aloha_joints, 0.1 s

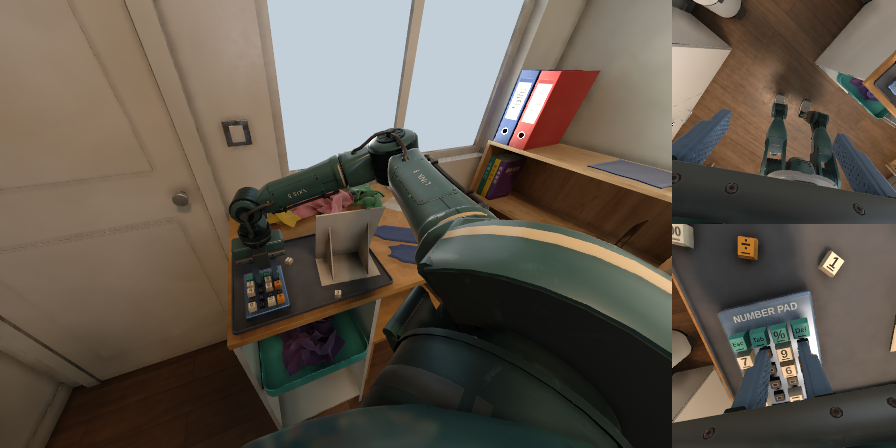R joints 98 45 -114 96 -86 71 76, 482 -234 57, 0 0 -100, -46 -89 0, 30. L joints 137 42 -109 107 -53 94 -119, 380 170 335, 0 0 -100, 0 -100 0, 110. Torso joints 460. Base. Head -48 36. Camera 88 -65 503, 54 -60 -59, -74 -67 0
[2.398, 0.732, -1.902, 1.868, -0.932, 1.644, -2.085, 1.00, 1.710, 0.793, -1.986, 1.680, -1.503, 1.245, 1.333, 0.28, 0.460, 0.000, 0.000, 0.000, -0.837, 0.630]

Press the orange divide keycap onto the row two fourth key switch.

[2.396, 0.731, -1.903, 1.866, -0.932, 1.644, -2.086, 1.00, 1.717, 0.752, -1.958, 1.537, -1.448, 1.292, 1.331, 0.28, 0.460, 0.000, 0.000, 0.000, -0.836, 0.630]
